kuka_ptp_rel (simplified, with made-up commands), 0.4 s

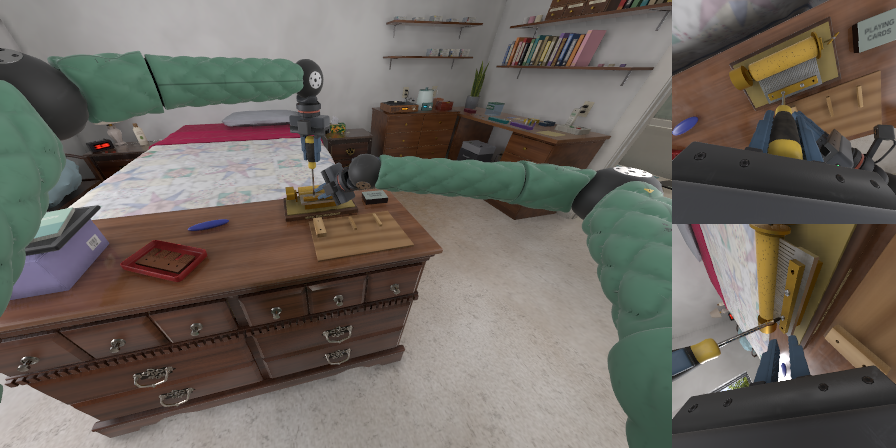R joints 91 45 -92 116 56 -43 -46, 804 -22 113, 60 56 -58, -42 -39 -82, 14. L joints 112 21 -102 81 110 -89 31, 856 -2 217, 0 0 -100, -45 -89 0, 29. Torso joints 449. Base. Head -6 35. Camera 144 -9 461, 81 -8 -58, -10 -100 0

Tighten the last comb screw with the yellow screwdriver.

L: PTP_REL {A1 3.08, A2 -0.98, A3 -4.94, A4 -0.44, A5 3.77, A6 2.84, A7 44.56}
L: GRIP(0.0)
